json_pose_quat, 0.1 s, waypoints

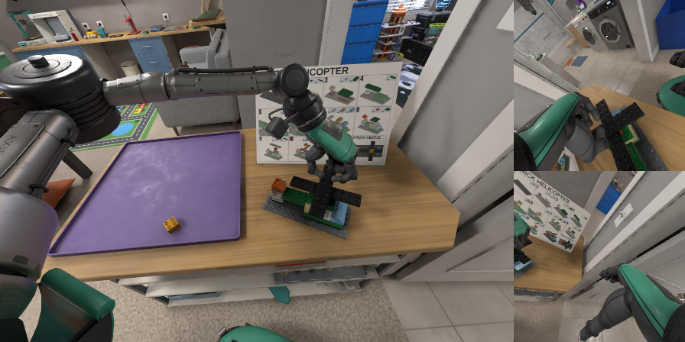R 390 -303 357, 0 0 -100, 100 -1 0, 96, tips 15 -12 123, 21 106 124, 4 106 125, -13 107 122, -28 104 102. L 488 10 134, 0 0 -100, 9 100 0, 4, tips 18 -33 106, 18 -61 107, 7 -43 74, -10 -40 66, -21 -40 59. Base. Camera 180 32 460, 63 30 -71, 36 -93 -8
{"right": {"position": [0.390, -0.303, 0.357], "rotation": [0.003, -0.711, -0.703, -0.001], "gripper": 0.096, "thumb": [0.015, -0.012, 0.123], "index": [0.021, 0.106, 0.124], "middle": [0.004, 0.106, 0.125], "ring": [-0.013, 0.107, 0.122], "little": [-0.028, 0.104, 0.102]}, "left": {"position": [0.488, 0.010, 0.134], "rotation": [0.000, 0.047, 0.999, 0.001], "gripper": 0.004, "thumb": [0.018, -0.033, 0.106], "index": [0.018, -0.061, 0.107], "middle": [0.007, -0.043, 0.074], "ring": [-0.010, -0.040, 0.066], "little": [-0.021, -0.040, 0.059]}, "base": [0.000, 0.000, 0.000]}

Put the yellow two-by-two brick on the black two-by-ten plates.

{"right": {"rotation": [0.000, -0.707, -0.707, 0.000]}, "left": {"position": [0.488, 0.010, 0.140], "rotation": [-0.001, 0.047, 0.999, 0.001], "middle": [0.006, -0.043, 0.074], "ring": [-0.010, -0.041, 0.065]}}
